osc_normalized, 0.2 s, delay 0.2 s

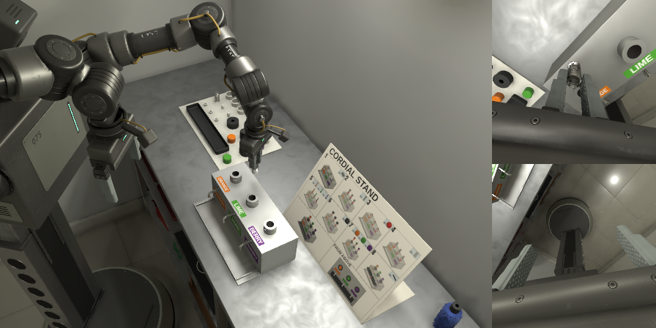R 381 -140 510, 0 0 -100, 0 -100 0, 110. L 579 248 201, -1 0 -100, -33 -94 0, 19. Base. Camera 752 -681 1171, -15 68 -72, 98 21 0

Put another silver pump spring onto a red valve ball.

[0.000, 0.000, 0.000, 0.000, 0.000, 0.000, -1.00, 0.039, -0.138, 0.018, -0.006, -0.001, -0.025, 0.99, 0.000, 0.000, 0.000]
